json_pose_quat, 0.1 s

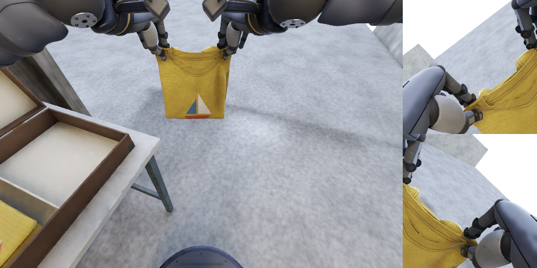R 559 -57 307, 37 14 -92, 89 23 39, 4, tips 12 36 124, 22 53 127, 8 56 128, -13 47 122, -28 49 109. L 557 94 308, 37 -14 -92, -89 23 -39, 2, tips 19 -35 125, 22 -53 126, 7 -52 126, -12 -48 122, -28 -49 109. Base. Head 0 49. Camera 129 0 485, 66 0 -75, 0 -100 0
{"right": {"position": [0.559, -0.057, 0.307], "rotation": [0.108, 0.597, 0.776, 0.172], "gripper": 0.004, "thumb": [0.012, 0.036, 0.124], "index": [0.022, 0.053, 0.127], "middle": [0.008, 0.056, 0.128], "ring": [-0.013, 0.047, 0.122], "little": [-0.028, 0.049, 0.109]}, "left": {"position": [0.557, 0.094, 0.308], "rotation": [0.108, -0.595, 0.778, -0.170], "gripper": 0.002, "thumb": [0.019, -0.035, 0.125], "index": [0.022, -0.053, 0.126], "middle": [0.007, -0.052, 0.126], "ring": [-0.012, -0.048, 0.122], "little": [-0.028, -0.049, 0.109]}, "base": [0.000, 0.000, 0.000], "head": [-0.001, 0.850]}

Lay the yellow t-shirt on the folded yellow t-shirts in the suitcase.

{"right": {"position": [0.559, -0.057, 0.308], "rotation": [0.107, 0.596, 0.777, 0.172], "gripper": 0.000, "thumb": [0.021, 0.076, 0.102], "index": [0.018, 0.026, 0.114], "middle": [0.005, 0.038, 0.118], "ring": [-0.013, 0.048, 0.122]}, "left": {"position": [0.556, 0.095, 0.308], "rotation": [0.108, -0.595, 0.778, -0.171], "gripper": 0.000, "thumb": [0.021, -0.077, 0.101], "index": [0.018, -0.025, 0.112], "middle": [0.005, -0.038, 0.119]}, "base": [0.000, 0.000, 0.101]}
